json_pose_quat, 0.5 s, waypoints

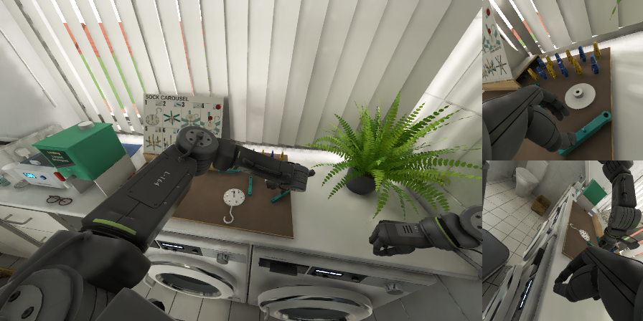R 444 -221 125, 0 0 -100, 0 100 0, 0, tips 12 35 104, 15 44 105, 6 37 57, -8 35 50, -18 33 46. L 606 75 70, 19 -14 -97, -57 -82 0, 27, tips 12 -20 104, 20 -58 105, 5 -60 105, -8 -34 55, -17 -33 50. Base. Head 24 38. Camera 134 32 573, 72 32 -62, 41 -91 0
{"right": {"position": [0.444, -0.221, 0.125], "rotation": [0.001, 0.002, -1.000, 0.001], "gripper": 0.000, "thumb": [0.012, 0.035, 0.104], "index": [0.015, 0.044, 0.105], "middle": [0.006, 0.037, 0.057], "ring": [-0.008, 0.035, 0.050], "little": [-0.018, 0.033, 0.046]}, "left": {"position": [0.606, 0.075, 0.070], "rotation": [0.037, 0.948, -0.294, 0.114], "gripper": 0.027, "thumb": [0.012, -0.020, 0.104], "index": [0.020, -0.058, 0.105], "middle": [0.005, -0.060, 0.105], "ring": [-0.008, -0.034, 0.055], "little": [-0.017, -0.033, 0.050]}, "base": [0.000, 0.000, 0.000], "head": [0.420, 0.666]}

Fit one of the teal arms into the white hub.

{"right": {"position": [0.444, -0.220, 0.125], "rotation": [-0.001, 0.000, -1.000, -0.001], "thumb": [0.013, 0.039, 0.102], "index": [0.014, 0.041, 0.104], "middle": [0.006, 0.036, 0.057], "ring": [-0.008, 0.034, 0.051], "little": [-0.017, 0.033, 0.046]}, "left": {"position": [0.606, 0.066, 0.063], "rotation": [0.035, 0.956, -0.265, 0.122], "gripper": 0.025, "thumb": [0.012, -0.021, 0.104], "index": [0.019, -0.057, 0.105], "middle": [0.005, -0.058, 0.106]}, "base": [0.001, -0.001, -0.001]}
